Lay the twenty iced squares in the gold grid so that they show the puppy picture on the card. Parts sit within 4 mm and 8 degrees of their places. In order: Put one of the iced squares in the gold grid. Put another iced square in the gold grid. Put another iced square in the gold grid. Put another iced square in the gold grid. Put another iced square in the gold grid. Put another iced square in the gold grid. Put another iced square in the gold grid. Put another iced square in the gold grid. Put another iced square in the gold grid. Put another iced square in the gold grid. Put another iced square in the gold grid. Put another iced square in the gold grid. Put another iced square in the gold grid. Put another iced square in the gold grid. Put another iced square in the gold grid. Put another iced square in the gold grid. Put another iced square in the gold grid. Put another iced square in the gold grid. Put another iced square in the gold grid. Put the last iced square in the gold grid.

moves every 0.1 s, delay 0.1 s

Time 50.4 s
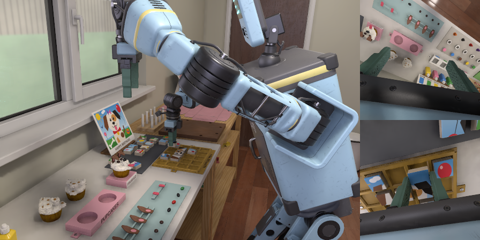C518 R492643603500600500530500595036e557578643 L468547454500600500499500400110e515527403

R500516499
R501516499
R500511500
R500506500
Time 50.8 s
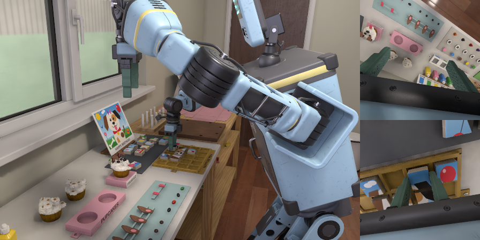C518 R493649603500600500530500595036e557579643 L468547454500600500499500400110e515527403

R500503500500500500504
hold
R500499500
R500490500
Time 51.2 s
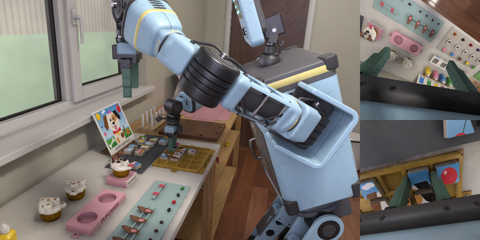C518 R493650603500600500530500595040e557580643 L468547454500600500499500400110e515527403

R498482502
R492482509
R484487519500500501506
R473493531501501502500
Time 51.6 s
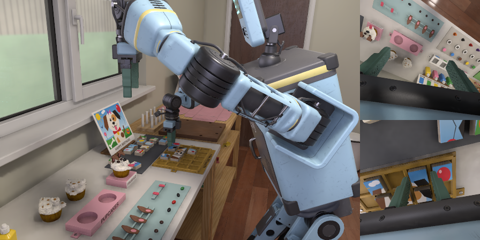C518 R489643607499600500530500595046e557578643 L468547453500600500499500400110e515527403

R465498540501501502500
R462502543501500502500e483502494
R464503542501500502500
R470502534501500502500
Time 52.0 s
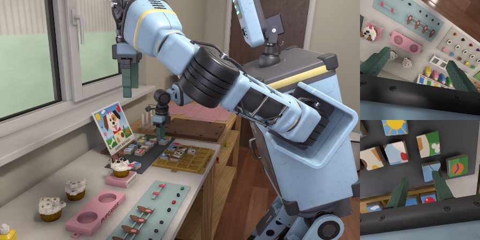C518 R473643625496600501531500595046e550579640 L468548454500600500499500400110e515528403

R479502524501500502500
R489501513
hold
hold
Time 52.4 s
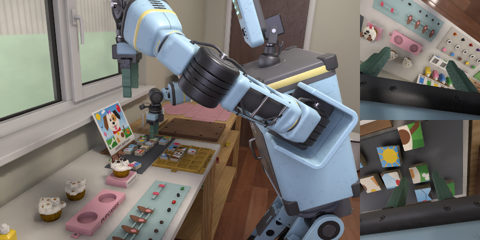C518 R467643631495600501531500595046e546580638 L468547454500600500499500400110e515527403

R500500500
R500502500
R500512500
R500520500500501500497
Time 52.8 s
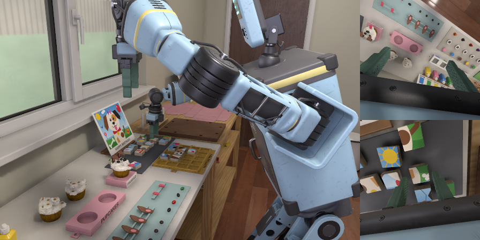C518 R467645631494600502531500595046e546581638 L468547454500600500499500400110e515527403

R499516500
R499508500500500500497
R500502500
R501500500500500500497
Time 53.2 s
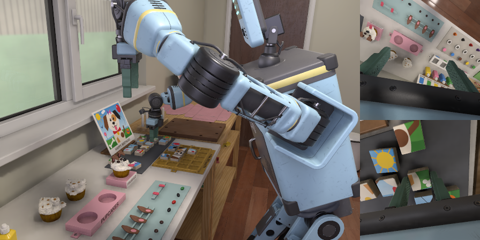C518 R467650631495600502532500595040e545583637 L468547454500600500499500400110e515528403

hold
R500500500500500500497
hold
R500498500
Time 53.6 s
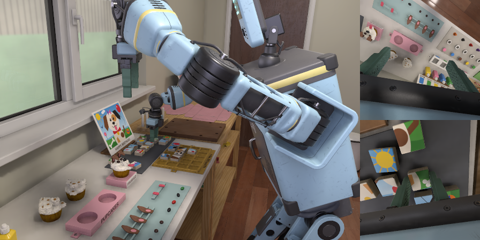C518 R467650631495600502532500595036e545583637 L468547454500600500499500400110e515528403

R500489500
R501480499500502500500
R506481492500511501500
R513487484500522500500
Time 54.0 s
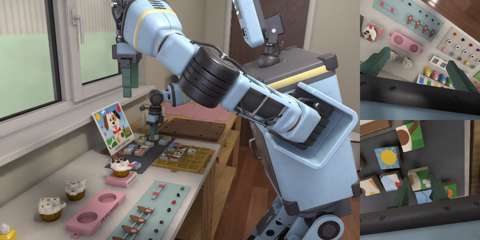C518 R468644630494600502538500592036e547580639 L468547454500600500499500400110e515527403

R519493477500532500500
R522498472500538500500
R524500470500542500500
R525500469500543500500e508497503
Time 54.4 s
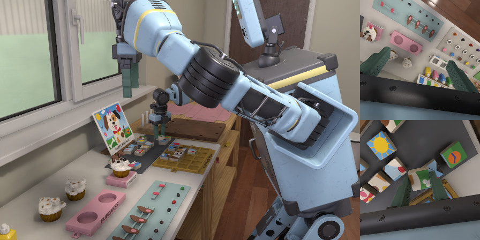C518 R478642618496600505580500559036e552580641 L468547454500600500499500400110e515528403

R525500469500544500500e507497503
R525500469500544500500
R526501468500544500500
R525499469499545500500
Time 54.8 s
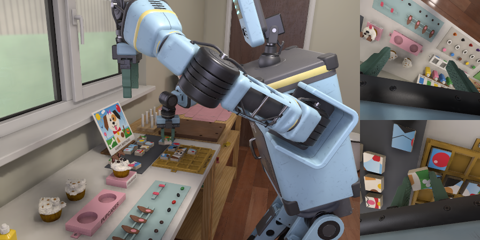C518 R489642605500600507600500498036e554580642 L468547454500600500499500400110e515527403

R525500469499544500500
R525500469500544500500
R525500468500544500500
R525500468499544500500e498504498
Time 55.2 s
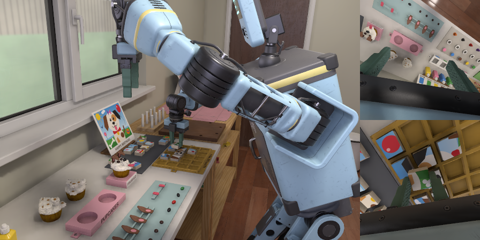C518 R500642592503600505578501437036e555582641 L468547454500600500499500400110e515527403

R526500468499544500500
R525499469499544500500
R525500469500544500500
R525502468500545500500
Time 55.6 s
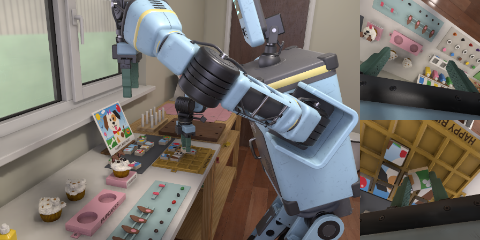C518 R512642578505600502523501403036e554586640 L468547454500600500499500400110e515527403

R523503471499541500500
R520503475499535500500
R514502483499525499500
R507501491499513499500
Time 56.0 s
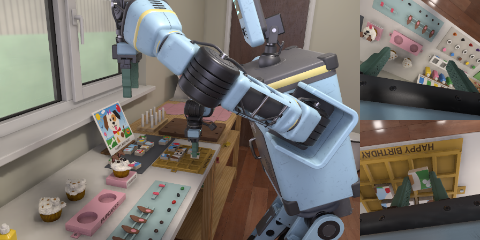C518 R521643568506600498473500404036e552591637 L468547454500600500499500400110e515527403

hold
R500500500500500500500
hold
R500504500
R500512500
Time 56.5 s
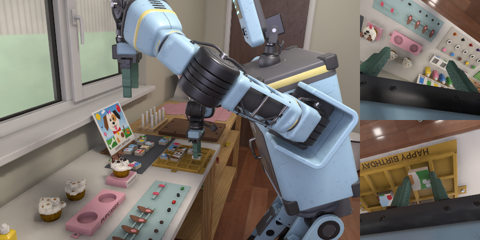C518 R521644567506600498470500405036e553592637 L468547454500600500499500400110e515527403

R500517500
R501515500
R500510500
R500505500
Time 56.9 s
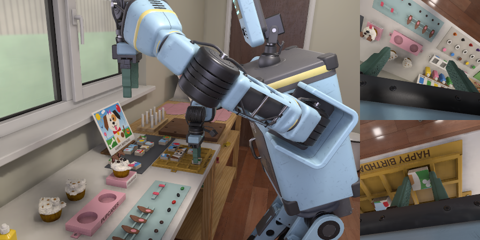C518 R521650568506600498470500405036e554594637 L468547454500600500499500400110e515527403

R500502500500499500510
hold
hold
hold
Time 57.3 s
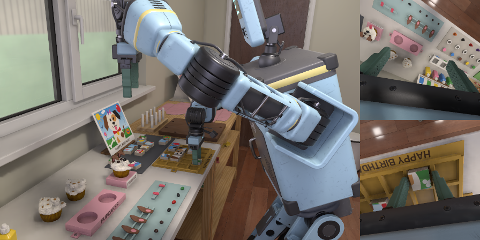C518 R521651568506600498471500404046e554594637 L468547454500600500499500400110e515527403

R500496500
R500487500
R495482500
R483483500501500501500
R468488500
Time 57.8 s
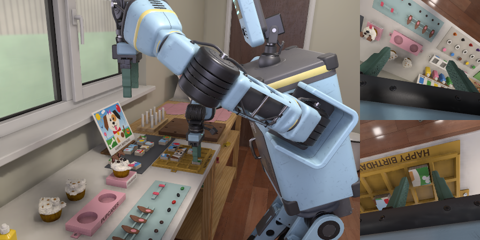C518 R520645568506600498471500404046e551593636 L468547454500600500499500400110e515527403

R453495500501499501500
R443499500501499502500
R439500500501499503500
R438500500501499503500
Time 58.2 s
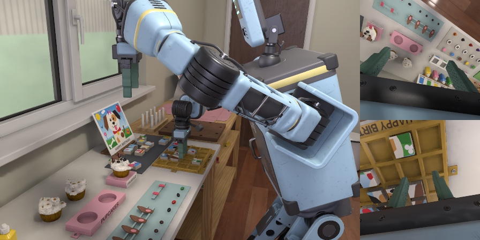C518 R499643567504600499472500404046e540596628 L468547454500600500499500400110e515527403

R437500501501498503500e468500476
R437501501e468497475
R438501500501499503500e468496472
R437501500501499503500
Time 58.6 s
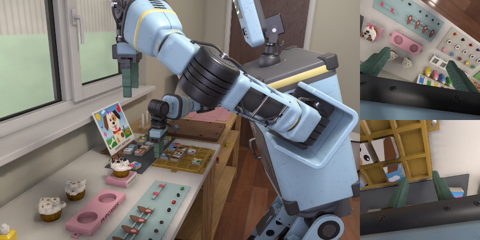C518 R472643566501600500473500404046e526595617 L468547454500600500499500400110e515527403

R438500500501498503500
R439501501501498503500
R444501501501499503500
R450502501501499503500
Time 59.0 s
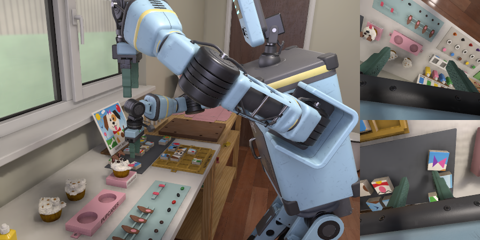C518 R445643566498600500476500403046e513591600 L468547454500600500499500400110e515527403

R457503501501499503500
R465503501
R479502500501499502500
hold
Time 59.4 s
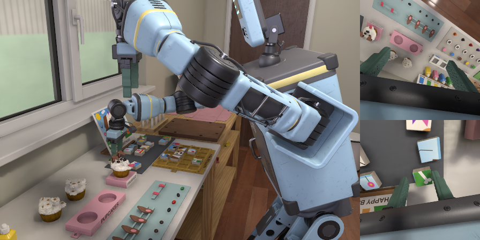C518 R429644565495600500477499403046e505586585 L468547453500600500499500400110e515527403

hold
hold
R500511501500501500500
R499520501500502500497
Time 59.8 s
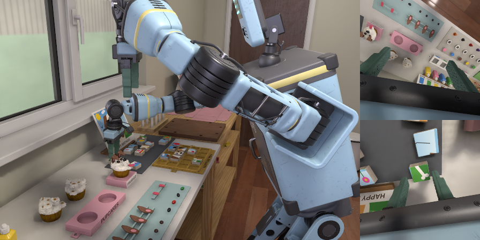C518 R428644565494600501477500403046e505587584 L468547454500600500499500400110e515527403

R500517500
R500507500500500500497
hold
R500500500500500500497
